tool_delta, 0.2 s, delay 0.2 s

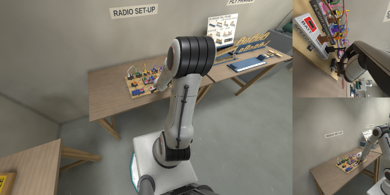R 214 670 671, 62 73 29, -24 -17 96, 0, tips 22 54 154, 26 79 158, 9 64 89, -14 61 80, -31 60 72. Base. Camera 715, 0 81 59, 100 0 0

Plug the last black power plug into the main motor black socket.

R505498505502498501501t506523487i504477485m500500500r500500500l501499500 B500500500
